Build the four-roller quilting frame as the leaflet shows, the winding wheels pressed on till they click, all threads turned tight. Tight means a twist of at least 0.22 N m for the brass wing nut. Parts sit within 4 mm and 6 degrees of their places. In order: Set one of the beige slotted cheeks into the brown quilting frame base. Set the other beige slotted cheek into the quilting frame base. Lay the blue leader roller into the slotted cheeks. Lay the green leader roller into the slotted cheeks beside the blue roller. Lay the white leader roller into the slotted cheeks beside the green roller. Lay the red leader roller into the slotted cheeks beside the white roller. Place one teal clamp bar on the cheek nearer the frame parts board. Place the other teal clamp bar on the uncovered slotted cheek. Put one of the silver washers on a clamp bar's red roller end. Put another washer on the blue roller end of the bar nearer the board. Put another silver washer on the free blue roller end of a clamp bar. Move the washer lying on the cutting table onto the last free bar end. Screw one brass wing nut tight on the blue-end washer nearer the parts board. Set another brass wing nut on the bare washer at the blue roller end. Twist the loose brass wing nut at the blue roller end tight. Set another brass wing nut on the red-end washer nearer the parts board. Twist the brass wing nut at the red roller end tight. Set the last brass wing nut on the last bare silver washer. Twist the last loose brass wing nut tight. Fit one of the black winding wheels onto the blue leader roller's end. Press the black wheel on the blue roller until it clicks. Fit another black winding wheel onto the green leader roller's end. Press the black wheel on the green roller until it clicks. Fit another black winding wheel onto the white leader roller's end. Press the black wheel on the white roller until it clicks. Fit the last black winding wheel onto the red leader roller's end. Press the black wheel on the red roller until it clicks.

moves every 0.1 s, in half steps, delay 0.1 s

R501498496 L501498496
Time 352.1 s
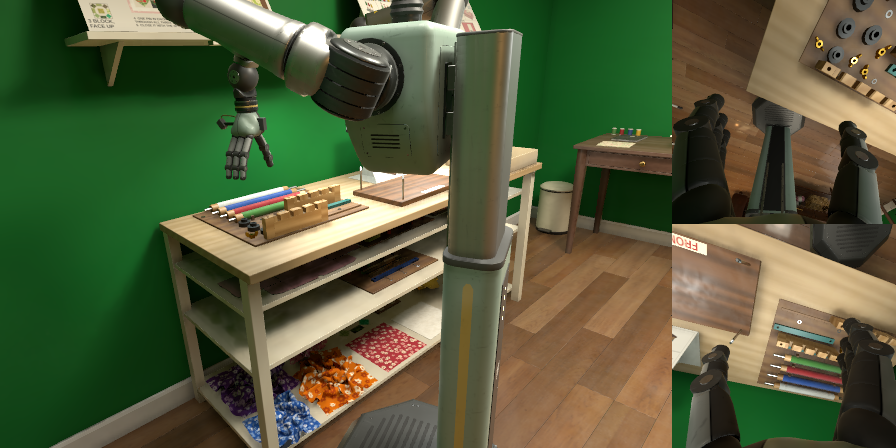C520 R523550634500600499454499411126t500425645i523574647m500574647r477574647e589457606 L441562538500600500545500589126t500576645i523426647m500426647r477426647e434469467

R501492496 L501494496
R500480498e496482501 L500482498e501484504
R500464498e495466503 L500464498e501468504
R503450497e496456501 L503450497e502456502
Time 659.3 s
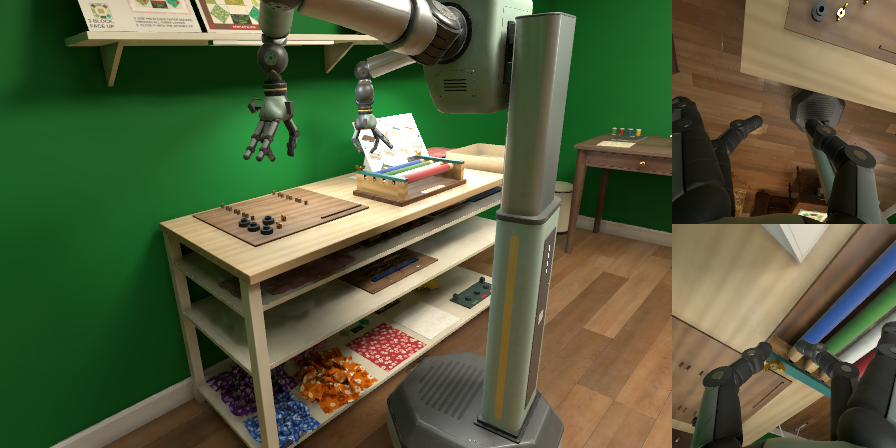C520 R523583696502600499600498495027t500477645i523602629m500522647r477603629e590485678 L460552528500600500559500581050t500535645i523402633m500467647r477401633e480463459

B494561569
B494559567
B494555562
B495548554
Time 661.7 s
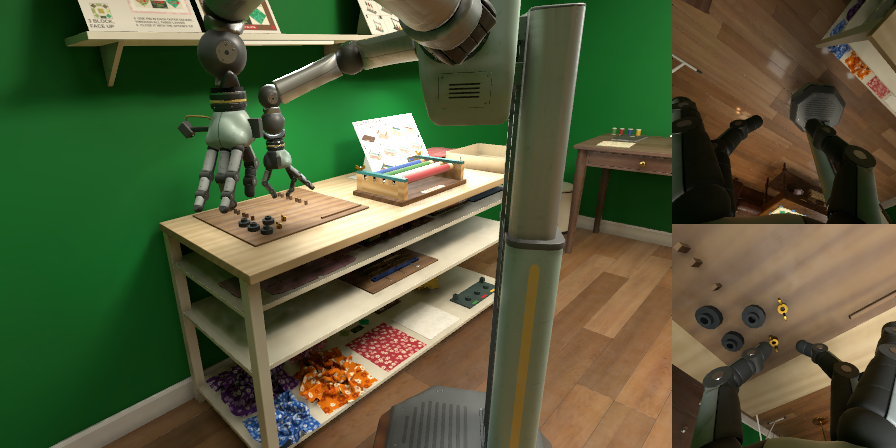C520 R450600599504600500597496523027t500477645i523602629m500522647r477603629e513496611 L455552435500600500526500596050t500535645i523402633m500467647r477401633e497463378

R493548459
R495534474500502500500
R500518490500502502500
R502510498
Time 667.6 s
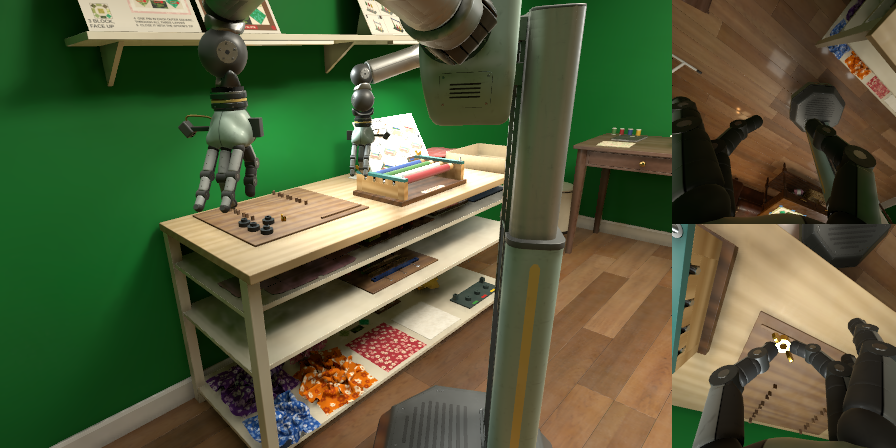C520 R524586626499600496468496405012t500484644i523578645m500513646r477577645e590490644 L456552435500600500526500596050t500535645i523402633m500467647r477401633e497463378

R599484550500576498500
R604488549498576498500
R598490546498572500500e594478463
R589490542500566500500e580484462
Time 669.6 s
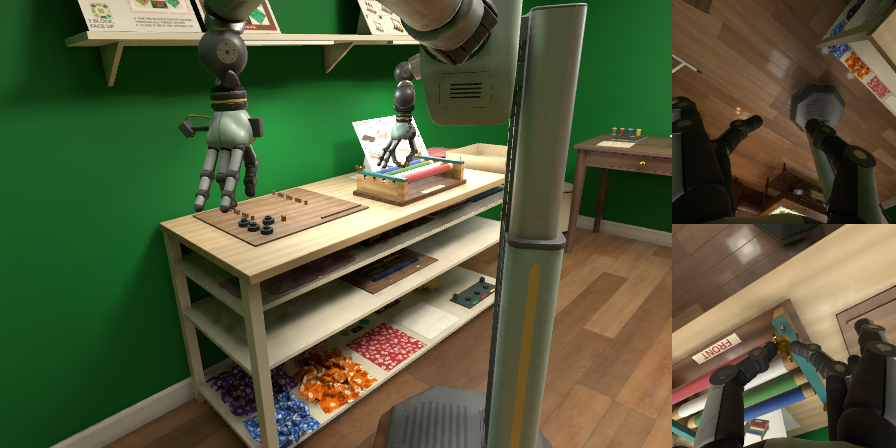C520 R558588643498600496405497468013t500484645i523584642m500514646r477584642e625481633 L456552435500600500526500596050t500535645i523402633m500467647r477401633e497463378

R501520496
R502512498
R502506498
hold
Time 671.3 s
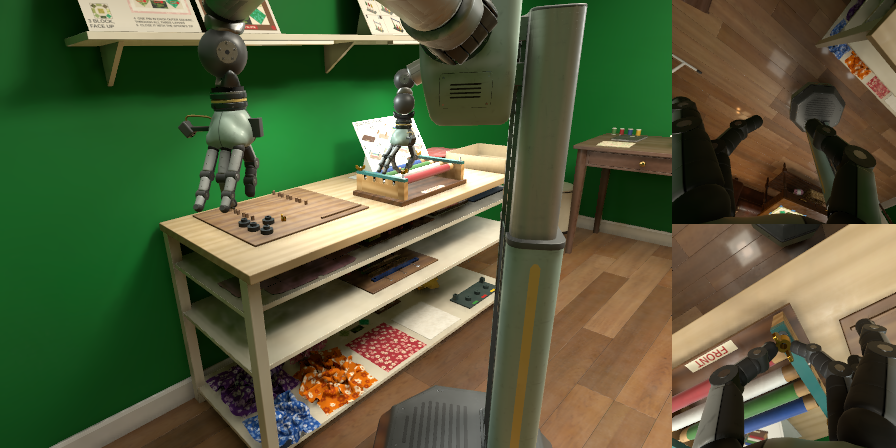C520 R558593642499600494405497468013t500484645i523584642m500514646r477584642e622481634 L456552435500600500526500596050t500535645i523402633m500467647r477401633e497463378

R502508498
R502508498
R502508498
R502508498
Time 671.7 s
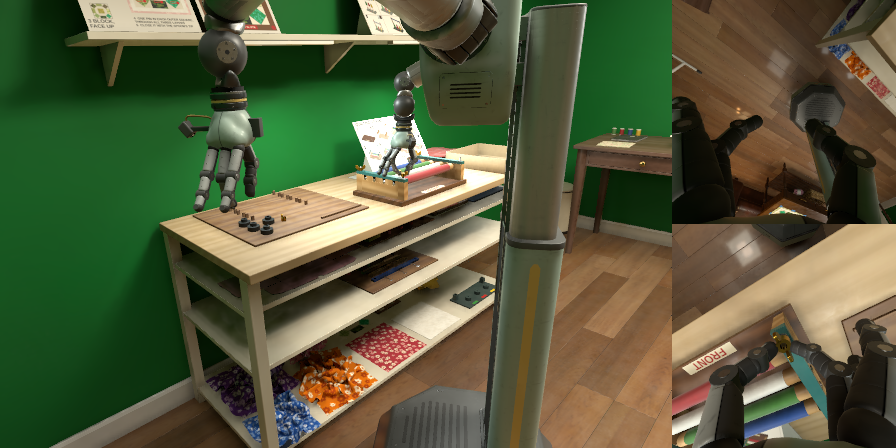C520 R558595642499600494405497468013t500484645i523584642m500514646r477584642e621482635 L456552435500600500526500596050t500535645i523402633m500467647r477401633e497463378

R502506498
R502498498t500505498i500499501m500492497r500499500
Rt500506498i500497502m500491497r500498501
Ri500496502r500496502
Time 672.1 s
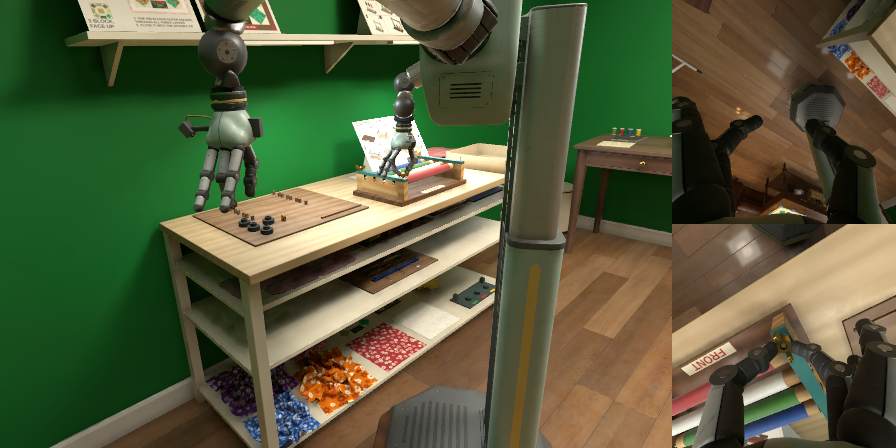C520 R559595642499600495405497468012t500484644i523584642m500514646r477584642e621482635 L456552435500600500526500596050t500535645i523402633m500467647r477401633e497463378

Ri500495502r500496502
Rr500496502
hold
Ri500499501r500498501
Rt500503499m500496499r500499500
Rt500499500i500501500m500500501r500501499
Rm500501500
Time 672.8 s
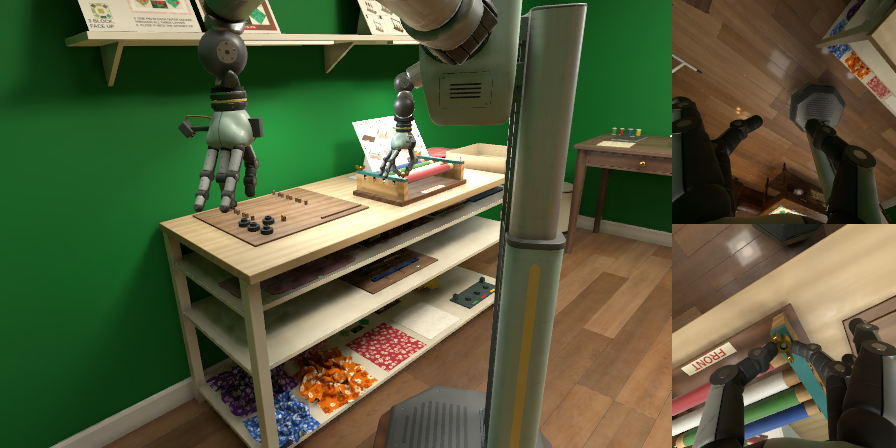C520 R559595642499600494405497468014t500484645i523579645m500515647r477579644e621482635 L456552435500600500526500596050t500535645i523402633m500467647r477401633e497463378

Rt500499500
R500496498t500499500m500501499r500501500
R500494498t500498500m500501500
R505494497t500494500i500503498m500505500r500503499
R511496496t500490500i500513493m500509500r500512493
R516498483t500490500i500514492m500510500r500514492
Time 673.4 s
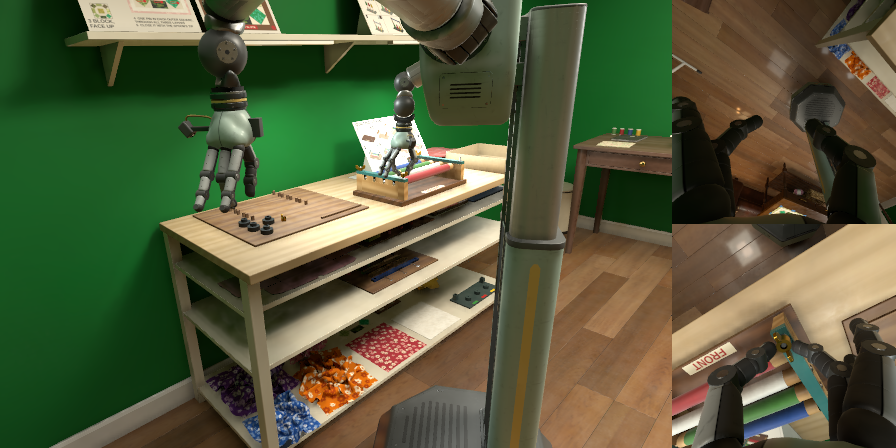C520 R559595642499600494405497468018t500481645i523580644m500517647r477581644e621482635 L456552435500600500526500596050t500535645i523402633m500467647r477401633e497463378

R515498460i500513492r500513491
R495498448i500512491r500512491
R471498446i500510492r500509493
R452500467
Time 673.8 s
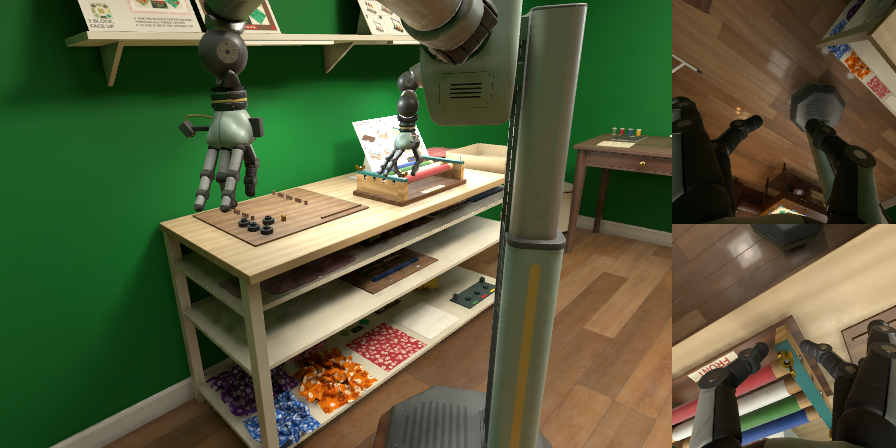C520 R560595635498600495405497468037t500472645i523595635m500527647r477595635e623481634 L456552435500600500526500596050t500535645i523402633m500467647r477401633e497463378

R442500493
R449500528500492500500r500501499
R466498554500480500500i500501499
R493498558500472502500
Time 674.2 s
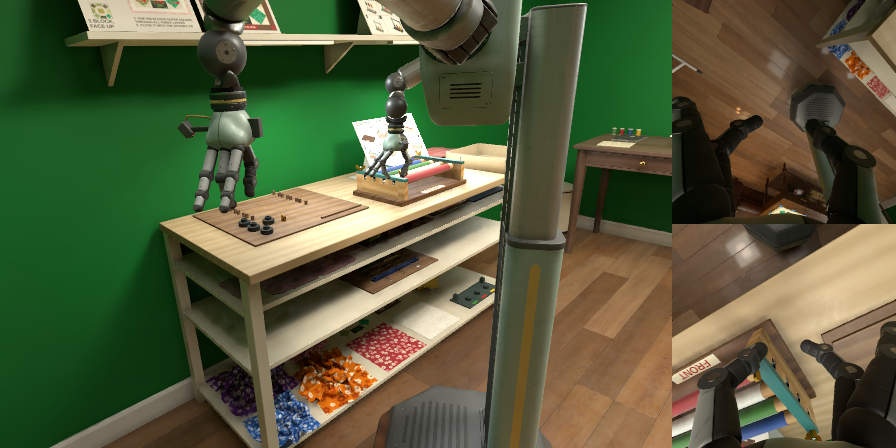C520 R549595633499600495406497466038t500472645i523602630m500527647r477602630e614484638 L455552435500600500526500596050t500535645i523402633m500467647r477401633e497463378

R527498543502470502500
R551498521504470501500r500502498
R561500491502470500500t500498501e545488481
R552500466502470500500t500497501e543488481
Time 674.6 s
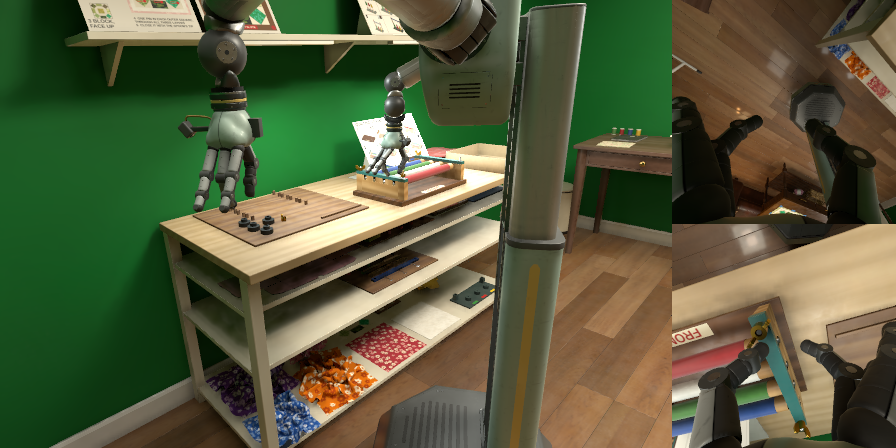C520 R552595643499600495415497447036t500473644i523602629m500527647r477601631e615483637 L456552435500600500526500596050t500535645i523402633m500467647r477401633e497463378

R532500448502470502500e523494487
R507500440502470500500
R479498446502470500500t500499500
R460498469500470502500
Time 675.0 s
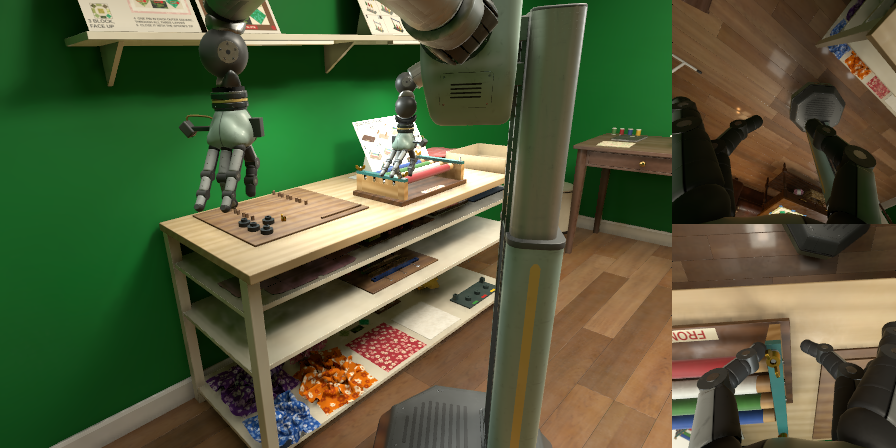C520 R559595634499600496430497428040t500469645i523602629m500527647r477601631e621481635 L456552435500600500526500596050t500535645i523402633m500467647r477401633e497463378

R454500496500470502500t500502500
R466500523502470500500t500504499
R484498544502470500500
R512498548502470502500t500502499
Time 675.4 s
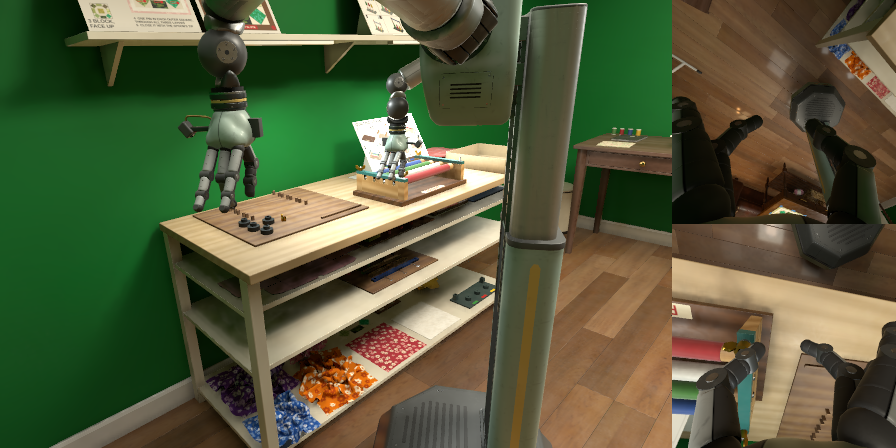C520 R551595632500600496448497415039t500470645i523602629m500527647r477601631e614483638 L455552435500600500526500596050t500535645i523402633m500467647r477401633e497463378

R540500540502470502500
R559500519502470500500
R567500492502470500500t500497501e544484477
R554500467502470500500e537486480
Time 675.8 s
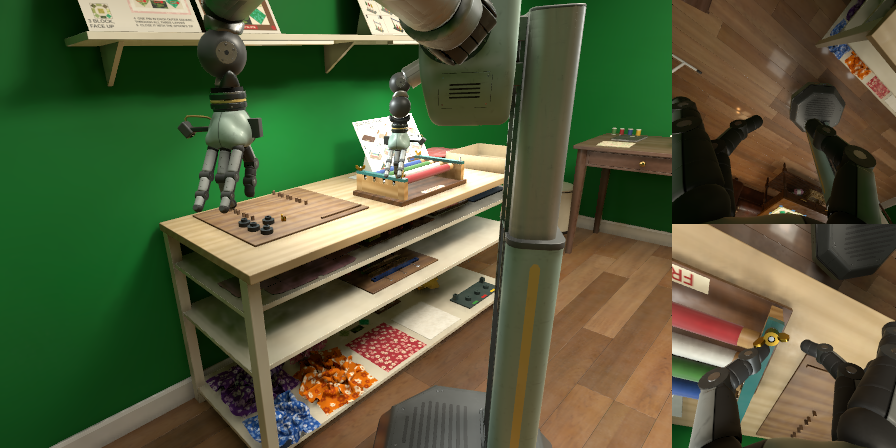C520 R556595639500600497469497405036t500474644i523602629m500527647r477601631e618481636 L455552435500600500526500596050t500535645i523402633m500467647r477401633e497463378

R532498448502470500500t500498501e523492487
R501500447502470500500
R475500456502470500500
R461500481500470500500t500502500
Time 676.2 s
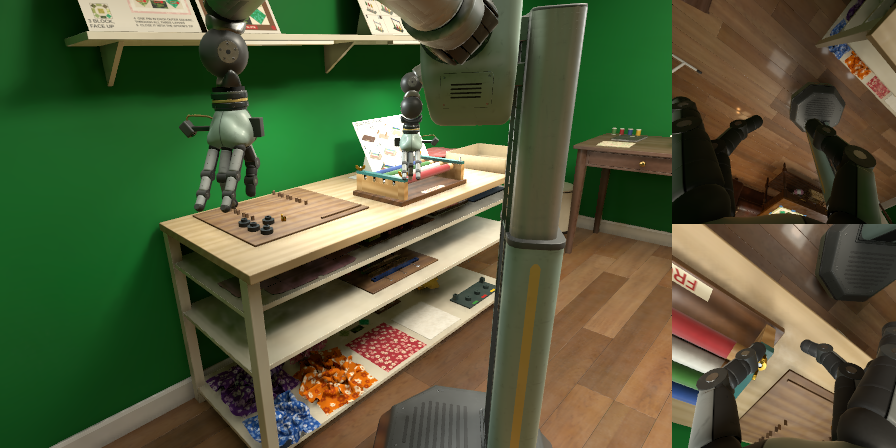C520 R563595631500600498491498400041t500469646i523602629m500527647r477601631e624479633 L456552435500600500526500596050t500535645i523402633m500467647r477401633e497463378

R457500509500470500500t500503499
R470498532500470500500
R491498551502470500500t500501500
R521500552502470500500
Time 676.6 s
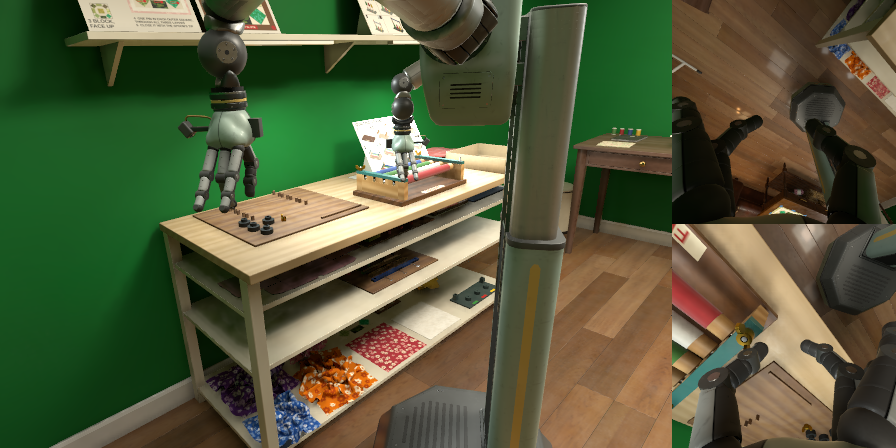C520 R556595631500600498514498401037t500473645i523602629m500527647r477601631e617481637 L455552435500600500526500596050t500535645i523402633m500467647r477401633e497463378

R548500541502470500500
R562500518502470500500t500497501e540484478
R565500492502470498500t500498500e544484475
R546498467502470500500t500499500
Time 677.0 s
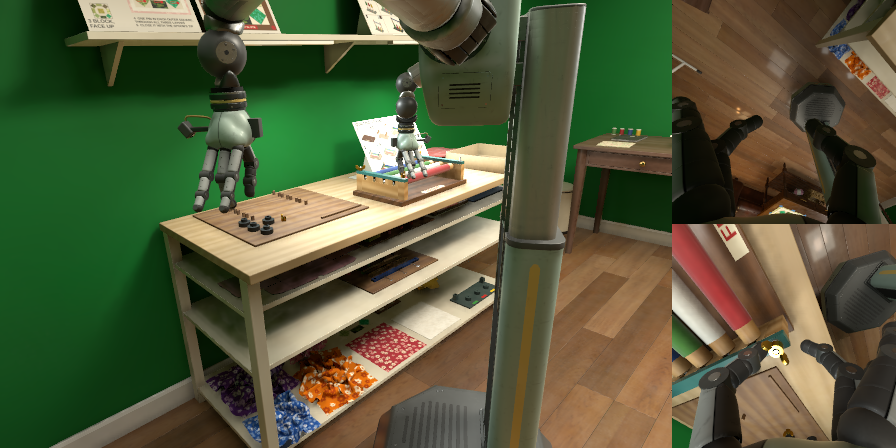C520 R562596639500600500537500407038t500472645i523602629m500527647r477601631e622479634 L455552435500600500526500596050t500535645i523402633m500467647r477401633e497463378

R523498450500470500500
R493500456500472498500
R471500473500470498500t500503499
R468500487500478500500
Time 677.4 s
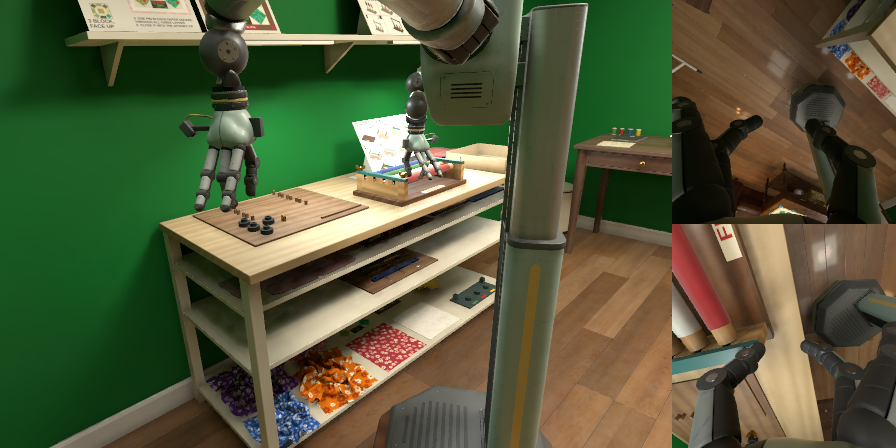C520 R568596632500600501556500417041t500469646i523602629m500527647r477601631e626477632 L456552435500600500526500596050t500535645i523402633m500467647r477401633e497463378

R482498496500490500500t500503499
hold
hold
Rt500499500
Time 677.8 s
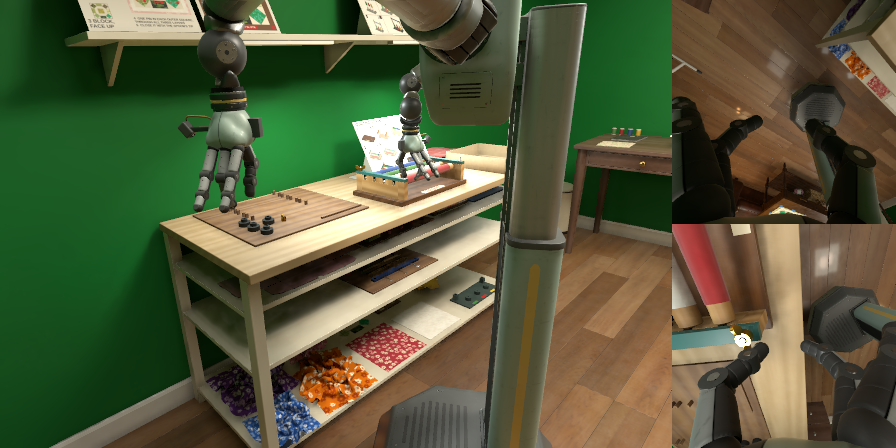C520 R564596630501600500565500424036t500473644i523602629m500527647r477601631e622478634 L455552435500600500526500596050t500535645i523402633m500467647r477401633e497463378

hold
Rt500498501
R500500500
hold
Rt500497501
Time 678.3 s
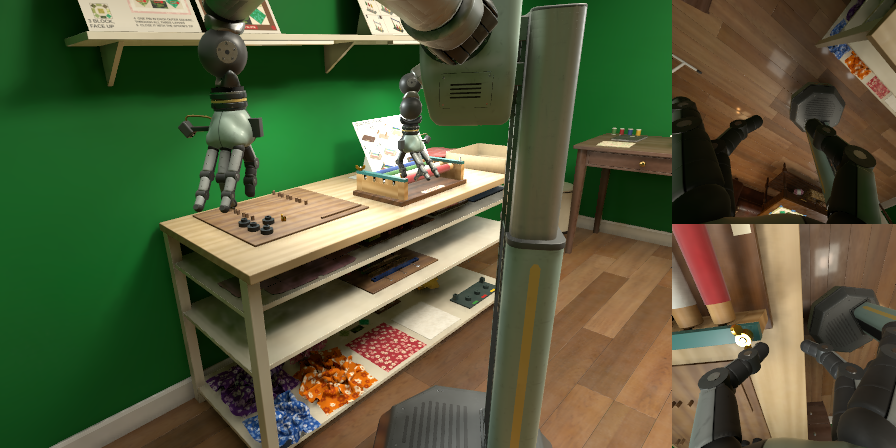C520 R563596630501600500565500424036t500473644i523602629m500527647r477601631e622478634 L456552435500600500526500596050t500535645i523402633m500467647r477401633e497463378

hold
Rt500497501
Rt500497501
Rt500496500
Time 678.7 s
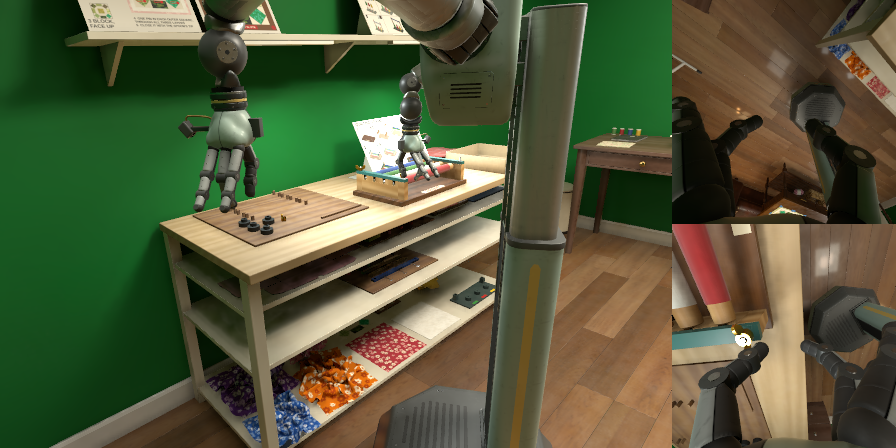C520 R563596630501600501564500424037t500473645i523602629m500527647r477601631e622478634 L456552435500600500526500596050t500535645i523402633m500467647r477401633e497463378

R488500510
R471500522
R473500537
R493502550t500495501
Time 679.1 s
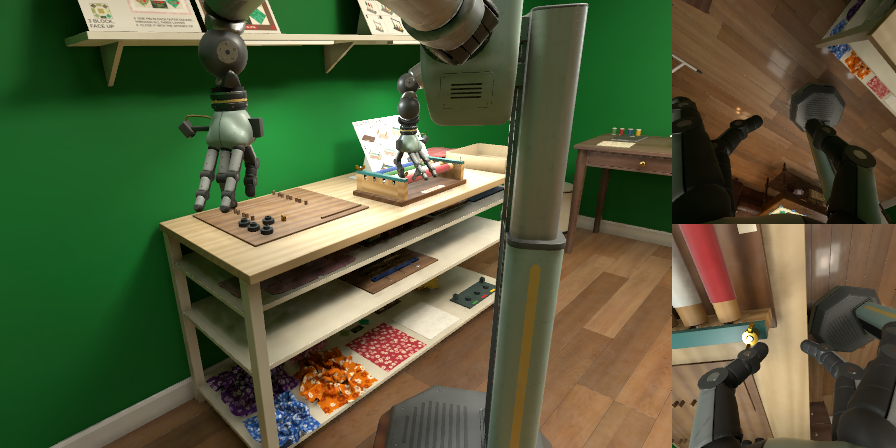C520 R561596632501600501564500424037t500473644i523602629m500527647r477601631e620479635 L456552435500600500526500596050t500535645i523402633m500467647r477401633e497463378

R523500546
R547498531
R556498504e540484478
R551500474
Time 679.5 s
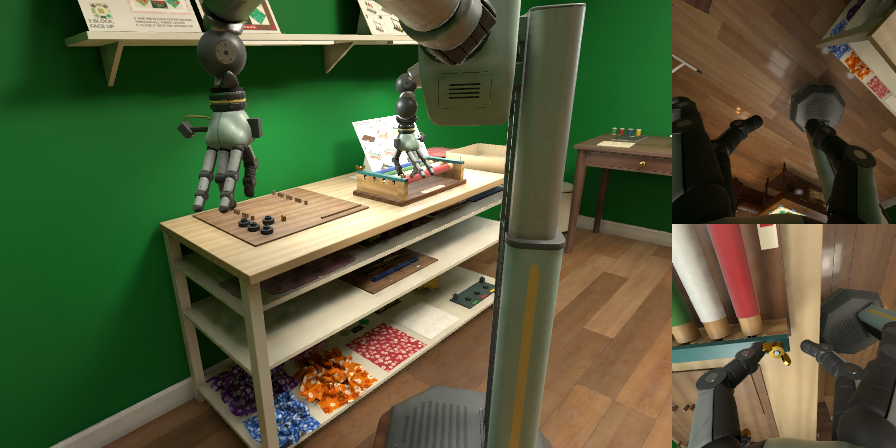C520 R563596641501600500565500424041t500468645i523602629m500527647r477601631e622478634 L455552435500600500526500596050t500535645i523402633m500467647r477401633e497463378

R529500453t500502500
R504500446500500500500t500504500
R475498454t500505500
R455500470t500506499
